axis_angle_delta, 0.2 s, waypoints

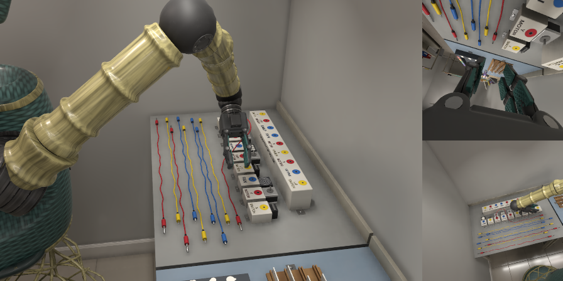R 663 -194 162, -22 -76 -61, 96 -28 0, 40. Base. Camera 175 -1055 810, 36 78 -51, 91 -42 1

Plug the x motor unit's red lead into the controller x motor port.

position: -2.9 -5.4 -6.7; rotation: -0.84 0.21 0.50 11.0
base: 0.1 0.0 0.0
